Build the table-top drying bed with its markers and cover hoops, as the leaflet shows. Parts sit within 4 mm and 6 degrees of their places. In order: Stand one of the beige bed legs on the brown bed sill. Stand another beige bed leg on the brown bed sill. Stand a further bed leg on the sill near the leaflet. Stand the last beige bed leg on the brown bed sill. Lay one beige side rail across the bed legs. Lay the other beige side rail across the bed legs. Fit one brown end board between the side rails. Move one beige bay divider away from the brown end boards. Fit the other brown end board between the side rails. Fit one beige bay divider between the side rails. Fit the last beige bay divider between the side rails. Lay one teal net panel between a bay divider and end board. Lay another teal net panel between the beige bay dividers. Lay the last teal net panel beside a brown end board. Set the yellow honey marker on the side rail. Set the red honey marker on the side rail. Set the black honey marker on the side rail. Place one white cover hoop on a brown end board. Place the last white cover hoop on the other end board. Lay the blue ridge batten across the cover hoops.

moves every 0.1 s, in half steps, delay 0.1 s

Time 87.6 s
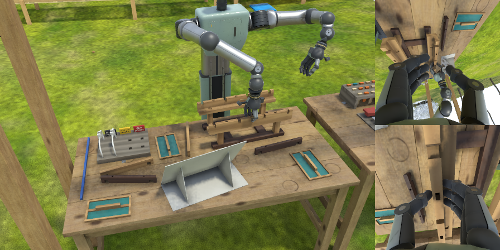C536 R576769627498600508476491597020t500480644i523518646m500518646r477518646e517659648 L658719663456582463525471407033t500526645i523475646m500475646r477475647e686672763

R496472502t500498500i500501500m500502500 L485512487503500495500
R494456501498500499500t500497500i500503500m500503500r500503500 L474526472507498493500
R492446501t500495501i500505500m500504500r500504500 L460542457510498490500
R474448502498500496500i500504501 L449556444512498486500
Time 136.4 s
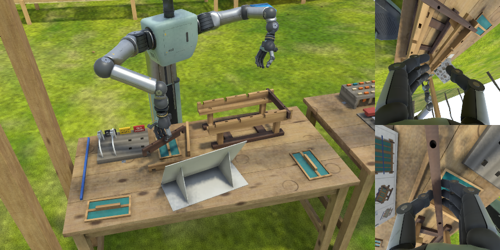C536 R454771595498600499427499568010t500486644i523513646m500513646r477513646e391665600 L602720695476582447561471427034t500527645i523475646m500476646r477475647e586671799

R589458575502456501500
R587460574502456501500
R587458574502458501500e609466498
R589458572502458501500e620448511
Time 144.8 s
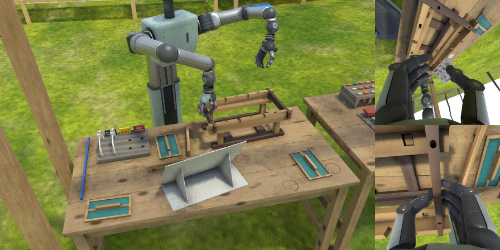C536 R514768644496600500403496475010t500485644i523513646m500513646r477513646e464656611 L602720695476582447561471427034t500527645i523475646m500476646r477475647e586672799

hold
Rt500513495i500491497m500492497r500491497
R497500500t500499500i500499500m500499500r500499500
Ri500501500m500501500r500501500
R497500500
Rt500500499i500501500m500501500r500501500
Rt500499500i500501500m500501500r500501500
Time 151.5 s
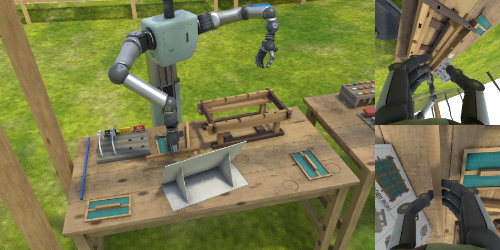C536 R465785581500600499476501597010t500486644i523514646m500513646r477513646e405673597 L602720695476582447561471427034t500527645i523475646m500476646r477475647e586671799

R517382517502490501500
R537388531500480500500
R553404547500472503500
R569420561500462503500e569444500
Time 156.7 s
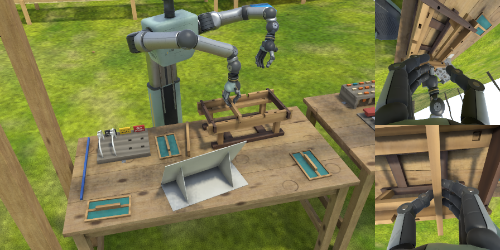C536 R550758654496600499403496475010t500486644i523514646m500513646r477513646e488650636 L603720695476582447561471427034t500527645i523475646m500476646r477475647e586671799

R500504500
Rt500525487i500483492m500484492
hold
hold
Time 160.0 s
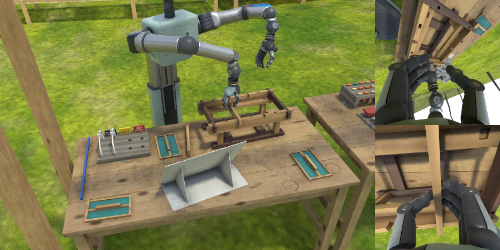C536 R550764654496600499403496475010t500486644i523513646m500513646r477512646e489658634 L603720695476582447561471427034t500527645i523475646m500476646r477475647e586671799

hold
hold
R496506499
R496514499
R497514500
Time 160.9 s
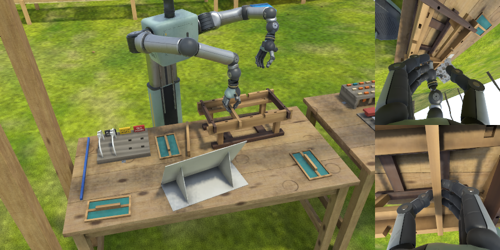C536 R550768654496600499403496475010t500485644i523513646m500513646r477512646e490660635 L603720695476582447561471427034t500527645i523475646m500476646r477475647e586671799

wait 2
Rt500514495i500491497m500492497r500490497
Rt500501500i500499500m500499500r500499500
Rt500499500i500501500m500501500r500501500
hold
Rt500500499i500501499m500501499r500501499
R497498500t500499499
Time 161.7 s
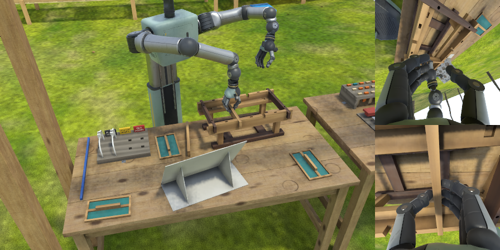C536 R550768654496600499403496475014t500483645i523515646m500515646r477514647e490660635 L603720695476582447561471427034t500527645i523475646m500476646r477475647e586671799

R496496499t500496500i500504500m500504500r500504500 L494498501
R496480499t500496500r500504500 L480502493503498500500
R496462499t500498500i500501500m500501500r500501500 L464508485506494502500
R492450497t500496500i500504500m500504500r500504500 L441518473510488502500
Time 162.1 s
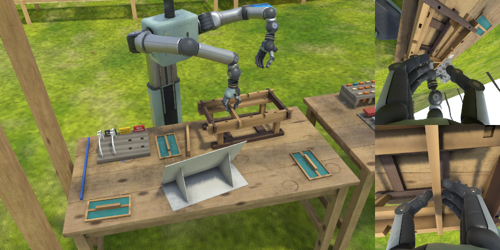C536 R550767654496600499403496475019t500480645i523518646m500517646r477517646e489659635 L601721694476582448562471427034t500527645i523475646m500476646r477475647e586671799

R485446494501502498500t500494500i500506500m500507500r500507500 L420526464515484503500
R462454478502512494500i500506500 L405532455517482504500
R434466458500520490500 L398536450518480505500
R411468442500526486500 L393536447519478504500
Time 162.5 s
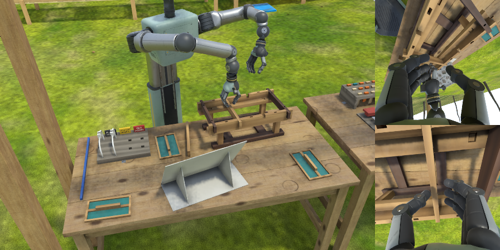C536 R547756652498600499402498479030t500476645i523523646m500523646r477523646e484652629 L586726687479586454570480431034t500527645i523475646m500476646r477475647e590668793

R397464435503530482500 L392536446519476504500e541456400
R391464433505532482500t500499500i500501500e361478412 L390536447518476503500e536448376
R390464434506532485500 L394534450518476503500e528452356
R391462436506534485500 L394538452518476503500e514458334
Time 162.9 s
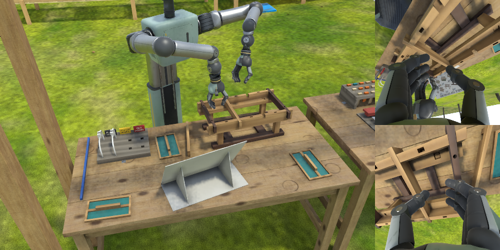C536 R526749638511599500401511500033t500474645i523524646m500525646r477525646e457647608 L563735675484592464581491442034t500527645i523475646m500476646r477475647e598658771

R392462434507534483500 L393540451516476502500
R391464433510532483500 L392538448517476500500
R389464432512532484500 L390536447517474500500
R389464432512532484500e320518512 L390536447516474499500e437494319
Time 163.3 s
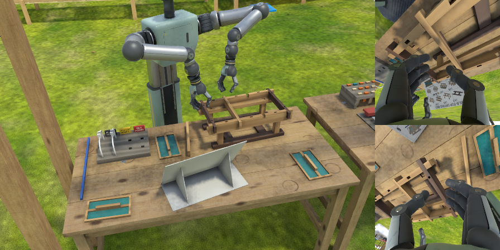C536 R504741623524597501406523525034t500473645i523525646m500525646r477525646e421646599 L541744665488596474590499457034t500527645i523475646m500476646r477475647e598651733

R392462434512532484500e324524530 L392538448516476499500e419502333
R394462435512530484500e332534548 L391538450516476499500e406514348
R395464433513530485500e349544562 L393538451514474498500e401524366
R397464435514530483500e367548570 L397538452514474498500e390530386
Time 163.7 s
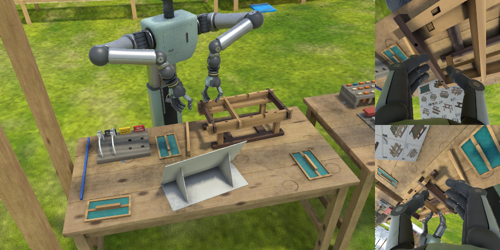C536 R480733608536593502418531549034t500473645i523525646m500525646r477525646e381652605 L517753653493599484597503475034t500527645i523475646m500476646r477475647e581652696

R397462435516530484500 L397542452514476498500
R398464436516530484500 L405552455512478496500
R398464436518528485500 L412568458511478495500
R408468443516526487500 L430586468508482496500
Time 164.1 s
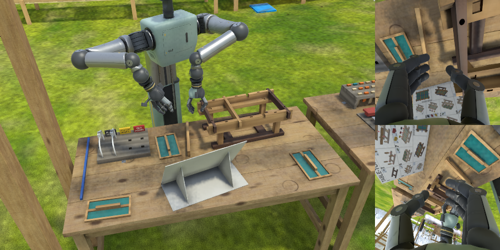C536 R458725593548587503436533569034t500473645i523525646m500525646r477525646e356663621 L494763643498600495600502493034t500527645i523475646m500476646r477475647e557660674

R424472451514522488500 L448598476505488496500
R448478466510514492500 L470596486503494500500
R469486481505508496500 L486584495500496500500
R487492494501504498500 L499560502e484552501
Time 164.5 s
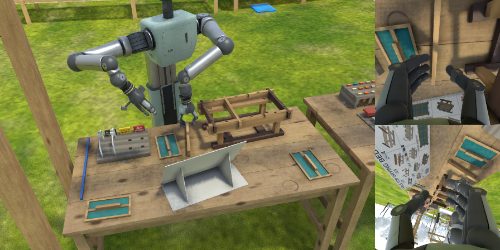C536 R440720582557582504451530582034t500473645i523525646m500525646r477525646e347669630 L482783637501600501600499503034t500527645i523475646m500476646r477475647e540675666

L502536504e497540505
R502496504500500500500 L502516504e496524502
hold
hold
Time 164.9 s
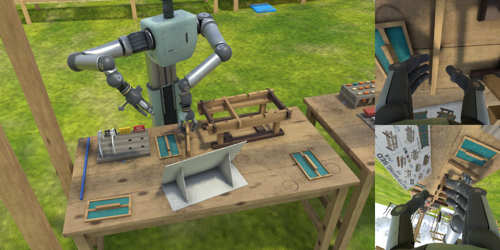C536 R439719580558582504452530583034t500473645i523525646m500525646r477525646e347670631 L481792637501600501600499505034t500527645i523475646m500476646r477475647e538684667

hold
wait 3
R502498504
R504498505 L503498502
hold
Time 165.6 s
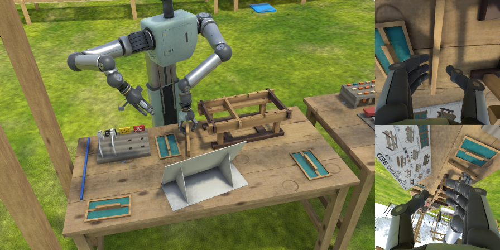C536 R439719580558582504452530583034t500473645i523525646m500525646r477525646e347670631 L481792637501600500600499504034t500527645i523475646m500476646r477475647e538684667

hold
R501498506
hold
L499502504
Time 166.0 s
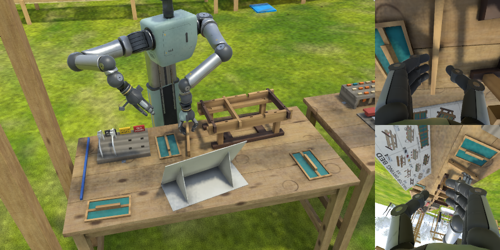C536 R439719581558582504452530583034t500473645i523525646m500525646r477525646e347670631 L482792637501600500600499504034t500527645i523475646m500476646r477475647e538684667

L497516508500502503500
L492530511
L496542509e493540507
L498544506t500499500i500501500r500502500e495550511
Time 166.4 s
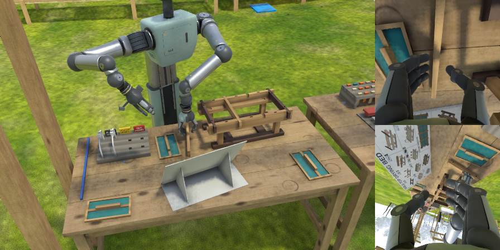C536 R439719581558582504452530583034t500473645i523525646m500525646r477525646e347670631 L481796638499600501600501504034t500527645i523475646m500476646r477475647e538686667

L499538504t500496500i500504500m500504500r500505500
L500528503
L500514503t500496500i500504500r500505500
Lt500496500i500504500m500504500r500505500
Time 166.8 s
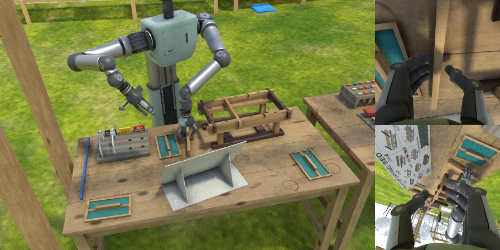C536 R439719581558582504452530583034t500473645i523525646m500525646r477525646e347670631 L481804638499600501600501504029t500524644i523478646m500478646r477479647e537694669

L500498503t500496500i500504500r500505500
Lt500496501i500504501m500504501r500505500
Lt500496501i500504501m500504501r500505500
Lt500496500i500504500m500504500r500505500
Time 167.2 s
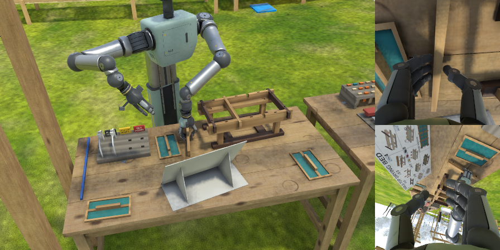C536 R439719581558582504452530583034t500473645i523525646m500525646r477525646e347670631 L480805638499600500600501504021t500520645i523482646m500482646r477484647e537694669

Lt500495500i500506500m500506500r500505500
Lt500499500i500505500m500506500r500501500
Lt500499500i500501500m500501500r500502500
Lt500487495i500505497m500504498r500507497
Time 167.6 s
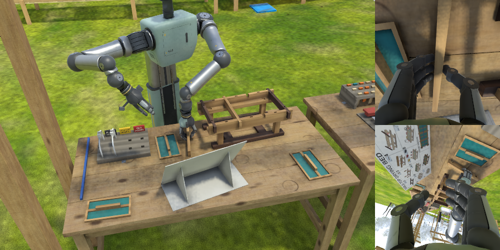C536 R439719581558582504452530583034t500473645i523525646m500525646r477525646e347670631 L480805638499600500600501504013t500518646i523487647m500487647r477487647e537694669

Lt500476488i500511494m500509495r500513494
Lt500472485i500514494m500513494r500515493
L500496503t500474486i500514494
L499484502t500473485i500515494m500514494r500516493
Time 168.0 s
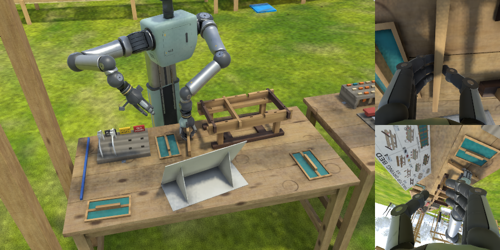C536 R439719581558582504452530583034t500473645i523525646m500525646r477525646e347670631 L481805638499600501600501504010t500515644i523487646m500487646r477488647e537694669

L499466502i500516493r500517492
L500446503
L500428503
L499406502
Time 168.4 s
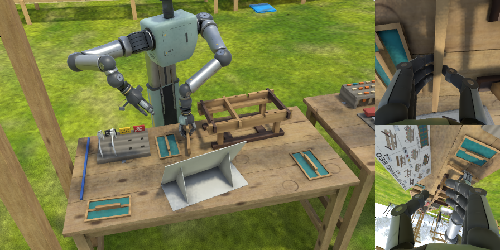C536 R439719581558582504452530583034t500473645i523525646m500525646r477525646e347670631 L481798638499600500600501504010t500515644i523487646m500487646r477488647e539691669

L500386503e517428493
L505378503e516398494
L513378506502498501500e517378497
R500498503 L534382511e528372512
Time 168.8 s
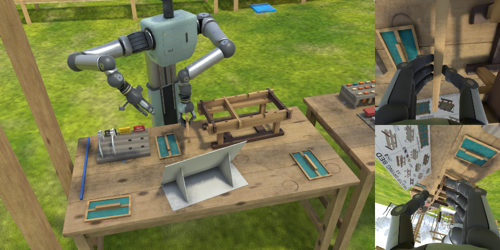C536 R439719581558582504452530583034t500473645i523525646m500525646r477525646e347669631 L481776638499600500600501503010t500515644i523487646m500487646r477488647e543675667

L556394518500496500500e550390530
L580412522499494502500e571424545
L598428525500494503500e583448556
L610446528502494501500e587462564
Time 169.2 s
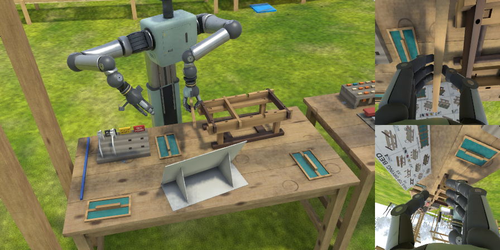C536 R439719581558582504452530583034t500473645i523525646m500525646r477525646e347670631 L492753641499600499600501506010t500515644i523487646m500487646r477488647e554652673

L614460529502494501500e581458572
L616466530502494501500e572454578
L616466530499494502500e566462583
L615468532499494502500e564474587
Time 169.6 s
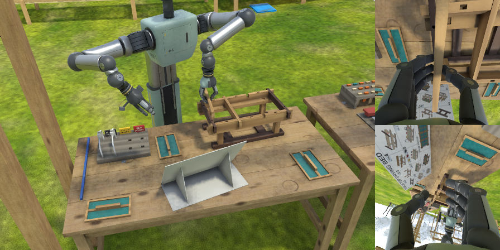C536 R440719581558582504452530583034t500473645i523525646m500525646r477525646e347670631 L517743646497600500599503511010t500515644i523487646m500487646r477488647e572642690

L617468531502492501500
L617468531502492501500
L617468531500494500500
L616470530500494500500
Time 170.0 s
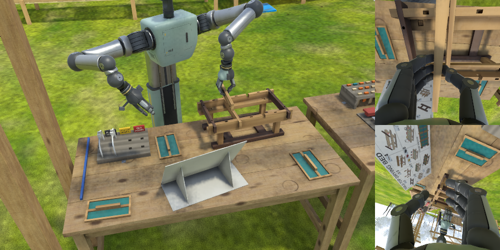C536 R439719581558582504452530583034t500473645i523525646m500525646r477525646e347670631 L542737652496600500599504516010t500515644i523487646m500487646r477488647e586638709

L614472529502494501500e527492573
L616480530500494500500e522496567
L611498530499494502500e520508555
L599532526500494500500
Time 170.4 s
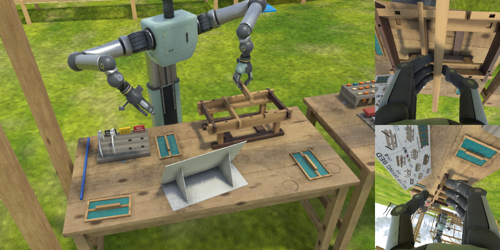C536 R439719581558582504452530583034t500473645i523525646m500525646r477525646e347670631 L567731658495600500598505520010t500515644i523487646m500487646r477488647e593637727

L574564520500494500500
L545580512
L520576507
L505556503
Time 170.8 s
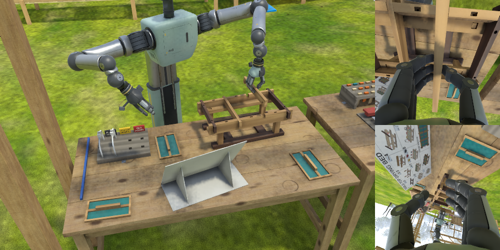C536 R440719581558582504452530583034t500473645i523525646m500525646r477525646e347670631 L584743662494600499597506524010t500515644i523487646m500487646r477488647e596645732

L499534504
L498514503
hold
hold
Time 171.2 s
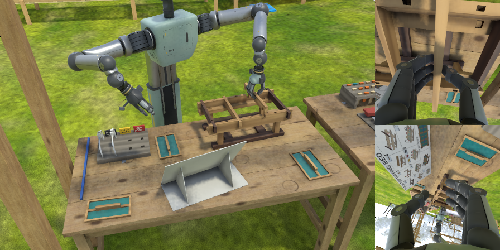C536 R439719581558582504452530583034t500473645i523525646m500525646r477525646e347670631 L585752662494600499597506524010t500515644i523487646m500487646r477488647e597650731

hold
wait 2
L500508500501502498500
L500520497
L500524497500502497500
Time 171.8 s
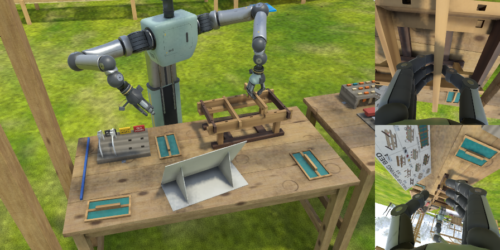C536 R439719581558582504452530583034t500473645i523525646m500525646r477525646e347670631 L585753662495600500597505523010t500515644i523487646m500487646r477488647e597650730

R500498503 L500520500
L502512501
L503506502
L503502502
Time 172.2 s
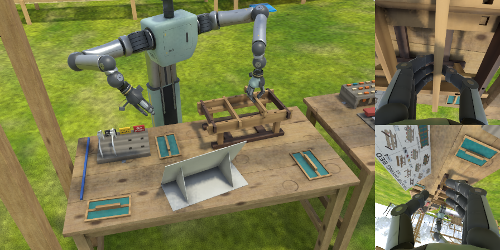C536 R440719581558582504452530583034t500473645i523525646m500525646r477525646e347670631 L585758661496600500597504523010t500515644i523487646m500487646r477488647e597652728

L502500504
L501500506
L501500506
L499502504m500515493
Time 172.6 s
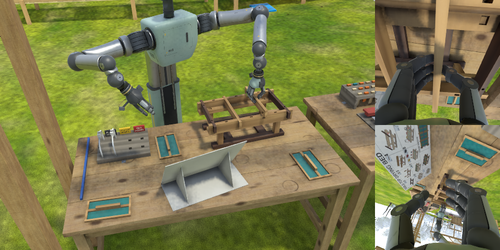C536 R439719581558582504452530583034t500473645i523525646m500525646r477525646e347670631 L585758661496600499597504523010t500515644i523487646m500487646r477488647e597652728

L498502503
L496500502
L497500500
L500502500
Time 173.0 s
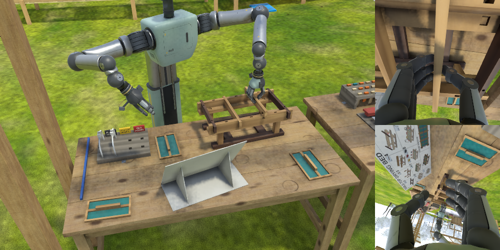C536 R439719581558582504452530583034t500473645i523525646m500525646r477525646e347670631 L585759662496600499597504523010t500515644i523487646m500487646r477488646e597653728

L502504501
hold
hold
hold
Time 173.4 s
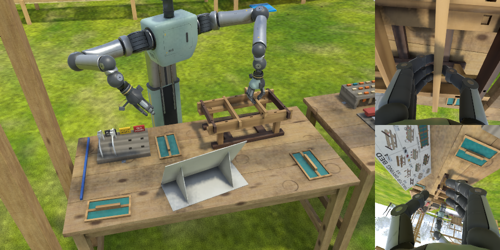C536 R439719581558582504452530583034t500473645i523525646m500525646r477525646e347670631 L585760661496600499597504523010t500515644i523487646m500487646r477488646e597653727

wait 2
L500504503
L500512503
L502514504
L502512504
L504508505
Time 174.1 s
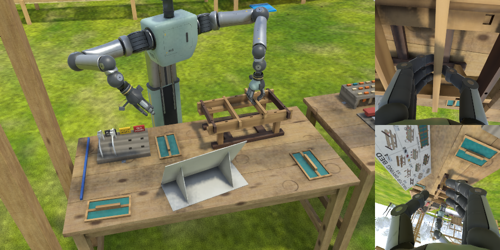C536 R439719581558582504452530583034t500473645i523525646m500525646r477525646e347670631 L585762661496600500597504523010t500515644i523487646m500487646r477488646e597654727

L504504505500502500500
L500500503
L496500502500500500500
L493500503
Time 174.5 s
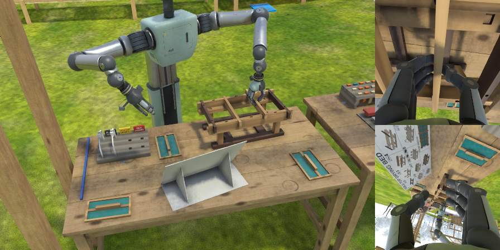C536 R439719581558582504452530583034t500473645i523525646m500525646r477525646e347670631 L586763662496600500598504522010t500515644i523487646m500487646r477488646e598655727

L493500503
L496500499
L498500499
L501500498
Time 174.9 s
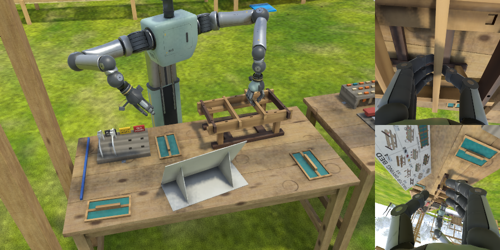C536 R439719581558582504452530583034t500473645i523525646m500525646r477525646e347670631 L585764661496600500597504522010t500515644i523487646m500487646r477488646e597655726

L504500501
L505500503
L507500505
L505500506
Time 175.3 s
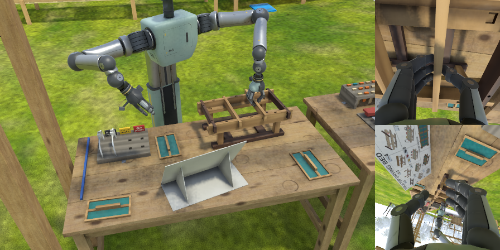C536 R439719581558582504452530583034t500473645i523525646m500525646r477525646e347670631 L585764661496600500597504522010t500515644i523487646m500487646r477488646e597656726

L503500507t500474486i500517492r500518492
L500500507
L497500505
L496500502
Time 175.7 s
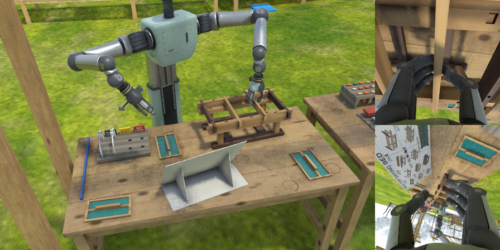C536 R439719581558582504452530583034t500473645i523525646m500525646r477525646e347670631 L585764661496600500597504522010t500515644i523487646m500487646r477488646e598656727

L496500499
L500502500
L503502502
hold
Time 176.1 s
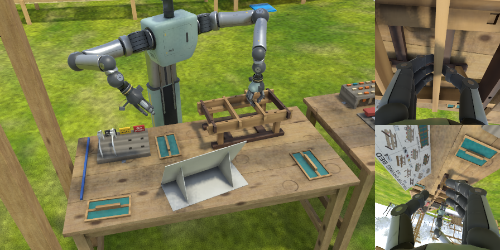C536 R440719581558582504452530583034t500473645i523525646m500525646r477525646e347670631 L585765661496600500597504522010t500515644i523487646m500487646r477488646e597656726

hold
hold
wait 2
L500508503
L500516503
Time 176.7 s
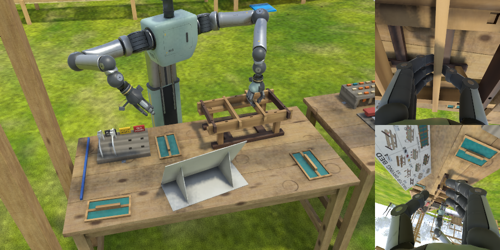C536 R439719581558582504452530583034t500473645i523525646m500525646r477525646e347670631 L585765661496600500597504522010t500515644i523487646m500487646r477488647e598656726

L500516503
L500512503
hold
hold
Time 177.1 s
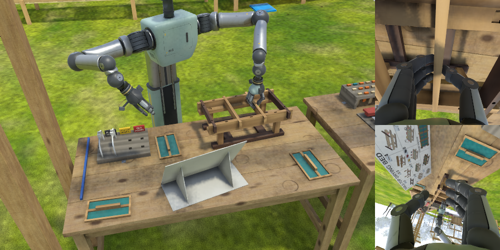C536 R439719581558582504452530583034t500473645i523525646m500525646r477525646e347670631 L585769661496600500597504522010t500515644i523487646m500487646r477488646e598658725

hold
L500500503
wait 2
L500498503t500486494i500509496m500508497r500509496
Lt500499500i500501500m500501500r500501500
Lt500501500i500499500m500499500r500499500
hold
Lt500500499i500499500m500499500r500499500
Lt500501500
Lt500504500i500496500m500496500r500496500
Li500496499m500496499r500496499
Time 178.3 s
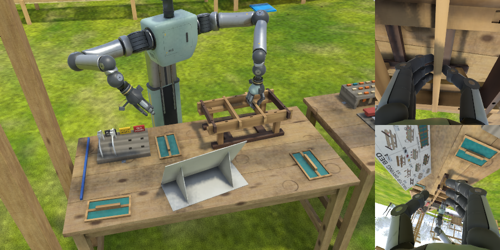C536 R439719581558582504452530583034t500473645i523525646m500525646r477525646e347670631 L585769661496600500597504522015t500517644i523485647m500485646r477485647e598658725

hold
Li500498500m500498500r500497500
hold
Lm500499501
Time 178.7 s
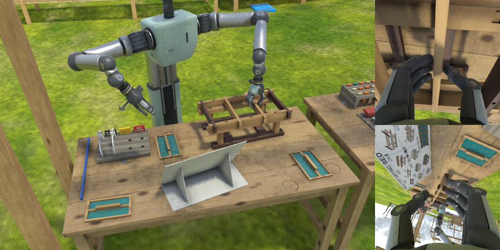C536 R439719581558582504452530583034t500473645i523525646m500525646r477525646e347670631 L585769661496600500597504522022t500521645i523480646m500481646r477481647e598658725

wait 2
R496514495502504504500 L499482502
R493532483503506510500 L498464503t500502500i500498500m500498500r500498500
R487556469506510516500 L501448506499504502500t500506500i500495500m500495500r500494500
R481576457505514521500 L505440511496508502500m500495500e503466531
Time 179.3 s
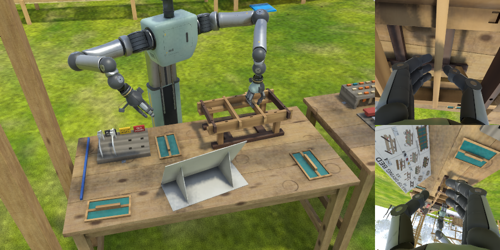C536 R439722579555583504453527584034t500473645i523525646m500525646r477525646e348669630 L585765661496600500597504522024t500521645i523480646m500480647r477480647e598657726

R479590451507516525500 L515438528488524504500
R478596448506518526500 L521440547478542504500
R478598448505520528500e557482447 L529436560469554505500e513514641
R476598447504522530500e568484442 L535430569466562503500
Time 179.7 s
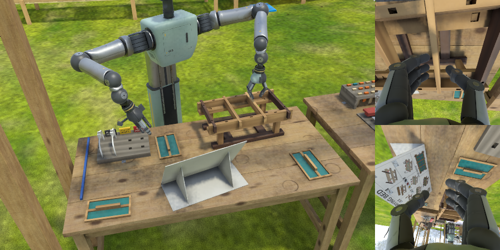C536 R434742567540591504460514590034t500473645i523525646m500525646r477525646e356666621 L588752666493599491600507504033t500526645i523476646m500475647r477475647e599651742

R476598444501522530500e573492441 L537426573462564498500
R476602444500520527500e584504444 L533426567459564496500
R475602441500520527500e588522445 L533428565460562491500
R475600441500522527500e595544452 L533430565459560488500
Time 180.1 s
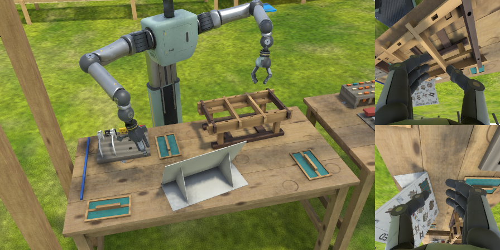C536 R429764556521598502472504596034t500473645i523525646m500525646r477525646e371664609 L595736680485594469590501457034t500527645i523475646m500475647r477475647e597658776

R480588452498520523500 L528436557463552486500
R483574461496516519500 L523448548468542487500
R490548473498510513500 L514464532480528491500
R493528485499506509500 L508476520487516494500
